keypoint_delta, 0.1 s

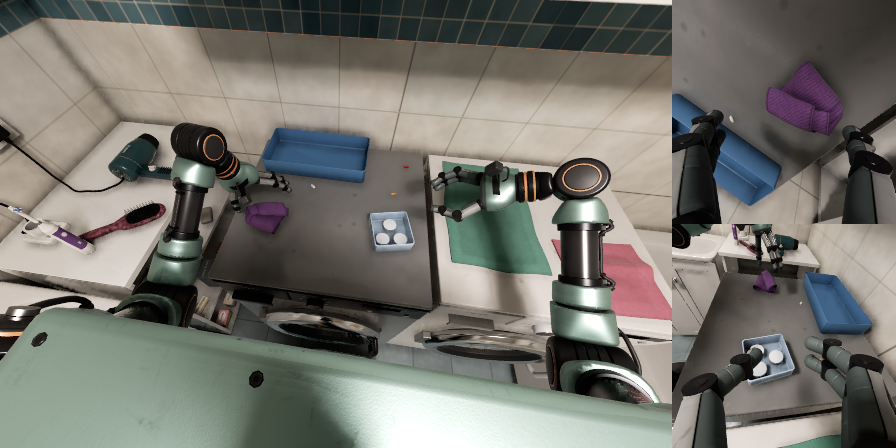R 239 448 363, -79 53 29, 22 -19 96, 46, tips 0 -32 145, 12 30 147, -12 30 147. L -203 528 424, 22 95 23, -90 29 -32, 126, tips 0 75 146, 12 -74 146, -12 -74 146. Base. Head 9 57. Camera 1482, 0 84 54, 100 0 0

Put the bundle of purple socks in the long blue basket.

R500500500499501496501499505t500500499i500501500m500501500 L503509500480488541503514461t500500500i500500500m500500500 B500500500 E499500
